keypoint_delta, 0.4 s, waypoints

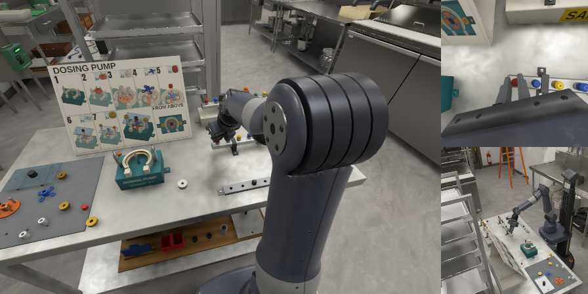R -11 474 552, -26 88 39, 84 1 54, 15. Base. Camera 543, 0 69 73, 100 0 0

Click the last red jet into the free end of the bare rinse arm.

R500512500513501506489501490 B500500500
